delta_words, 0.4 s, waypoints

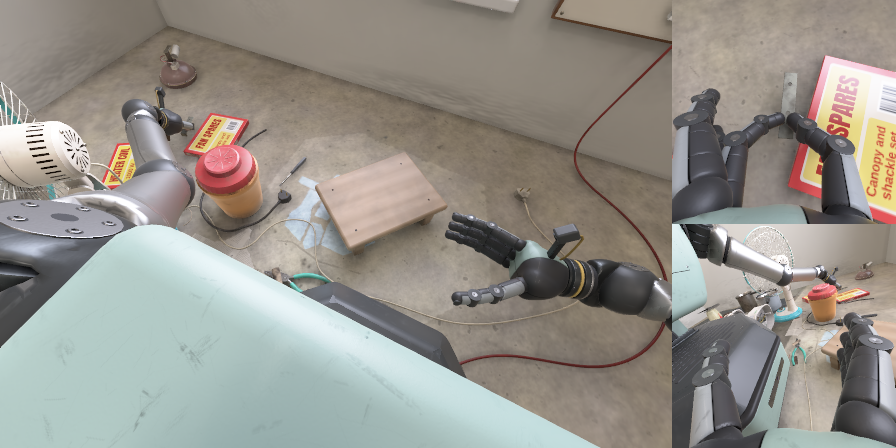R 203 428 177, -97 7 23, 24 25 94, 126, tips 0 -75 145, 23 74 147, 0 74 147, -23 74 147. L -521 665 754, -7 75 66, 100 9 0, 1, tips 0 12 143, 23 -78 145, 0 -6 145, -23 -83 144. Camera 717, 0 87 49, 100 0 0

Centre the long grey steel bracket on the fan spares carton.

R right 0 L right 40 up 7 near 11 tipnear 2 cw 8 tipright 1 close 1t500491496i500499500m500514493r500494496
